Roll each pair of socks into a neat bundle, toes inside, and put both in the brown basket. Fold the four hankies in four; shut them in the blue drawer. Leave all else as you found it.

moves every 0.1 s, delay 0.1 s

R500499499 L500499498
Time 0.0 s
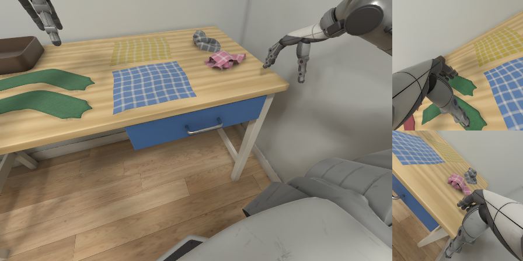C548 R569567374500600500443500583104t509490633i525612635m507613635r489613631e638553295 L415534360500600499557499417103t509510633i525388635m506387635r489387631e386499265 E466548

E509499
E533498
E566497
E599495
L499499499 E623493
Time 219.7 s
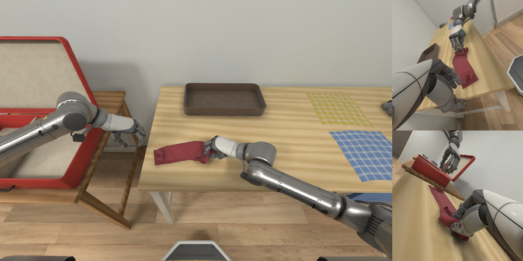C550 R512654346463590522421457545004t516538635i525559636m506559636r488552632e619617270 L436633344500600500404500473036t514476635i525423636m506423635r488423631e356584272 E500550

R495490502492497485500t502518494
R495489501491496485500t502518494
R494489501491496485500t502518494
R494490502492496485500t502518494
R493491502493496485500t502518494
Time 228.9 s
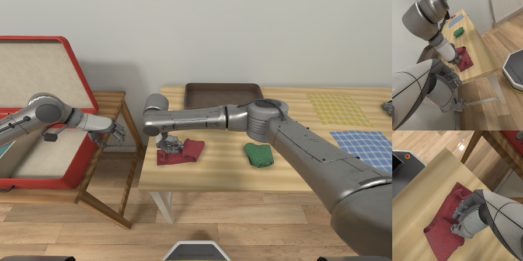C550 R480650351565576505424565494016t516535635i525567636m506567635r488567631e550582328 L417633344500600500404500473036t514476635i525423636m506423635r488423631e351575263 E500550

R500478499499501514500t498490500i500510500m500510500r500510500
R507481500500503517500t498489500i500511500m500511500r500511500
R514486500500505517500t498490500i500510500m500510500r500510500
R520489500499505517500
R524491500499505517500 L501498499
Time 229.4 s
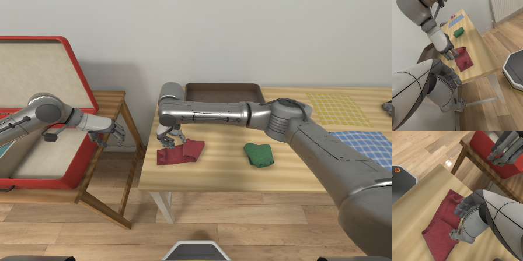C550 R481641351541591502409541498046t514520635i525582636m506582635r488582632e570586327 L417633344500600500404500473036t514476635i525423636m506423635r488423631e351575263 E500550

R526493500500505518500
R525495500500505518500
R523497500500505517500
R519498500500505517500
R516499499501504517500
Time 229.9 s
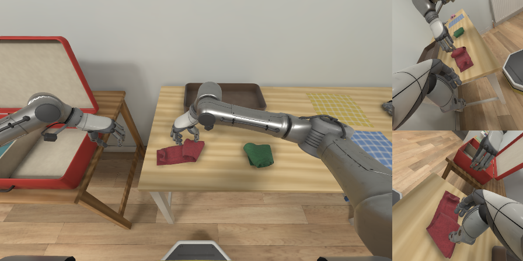C550 R492638351509600500401509506049t513518635i525584636m507584635r488584631e594595315 L417633344500600500404500473036t514476635i525423636m506423635r488423631e351575263 E500550

R514500498502504517500
R514501498502504517500
R513502498502504518500
R512503498502504518500
R511503498503504517500
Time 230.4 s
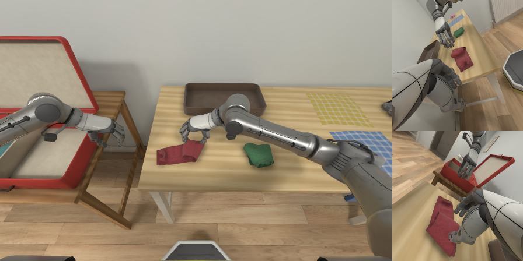C550 R498638351477597504404476514049t513518635i525584636m506584635r488584631e609604299 L417633344500600500404500473036t514476635i525423636m506423635r488423631e351575263 E500550

R509503498503504517500
R508504498502504517500
R506505498502503514500
R504504498502502510500
R502501499501501505500
